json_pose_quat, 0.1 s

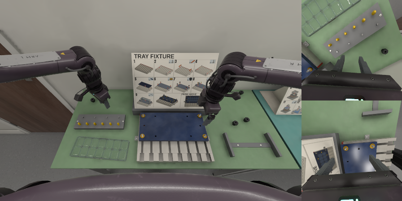R 440 -256 137, 0 0 -100, -100 0 0, 110. L 508 251 117, -1 0 -100, 64 77 -1, 44. Base. Head 0 54. Camera 129 0 672, 58 0 -81, 0 -100 0
{"right": {"position": [0.440, -0.256, 0.137], "rotation": [0.000, 0.706, -0.708, -0.001], "gripper": 0.110}, "left": {"position": [0.508, 0.251, 0.117], "rotation": [0.003, -0.338, -0.941, 0.003], "gripper": 0.044}, "base": [0.000, 0.000, 0.000], "head": [0.000, 0.943]}

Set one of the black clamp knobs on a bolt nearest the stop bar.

{"right": {"position": [0.441, -0.256, 0.137]}, "left": {"position": [0.544, 0.298, 0.117], "rotation": [0.003, -0.334, -0.942, 0.001]}}
